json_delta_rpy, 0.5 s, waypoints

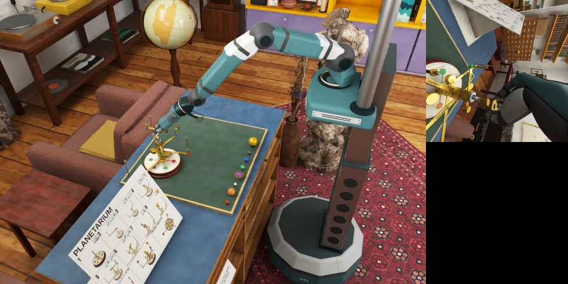R 738 337 235, 68 -23 -70, 31 95 -1, 12, tips 17 29 124, 16 66 125, 7 45 62. Base. Camera 32 1404 1241, 29 -69 -66, -93 -36 -4

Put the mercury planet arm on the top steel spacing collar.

{"arm": {"position": {"x": 3.4, "y": 10.8, "z": -16.6}, "rotation": {"roll": 0.2, "pitch": -0.2, "yaw": 0.2}, "grip": 0.00, "thumb": {"thumb_x": 0.9, "thumb_y": 18.0, "thumb_z": -5.7}, "index": {"index_x": 1.6, "index_y": -17.4, "index_z": -5.6}, "middle": {"middle_x": 0.0, "middle_y": -0.5, "middle_z": 0.4}}}
